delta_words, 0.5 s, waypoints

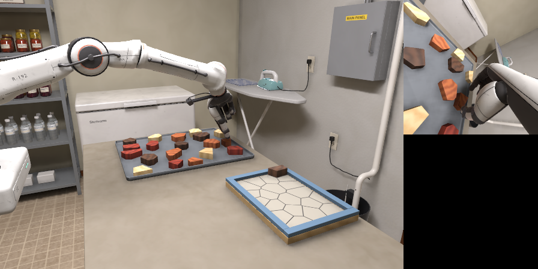R 90 377 1160, 34 94 5, -14 0 99, 33, tips 22 29 176, 21 105 178, 9 62 106, -14 57 94, -31 56 85. Base. Camera 1283, -1 32 95, 100 2 0

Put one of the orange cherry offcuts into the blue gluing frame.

R up 1 near 2 close 1t500500500i500500499m500500500r500500500l501501500 B500500500
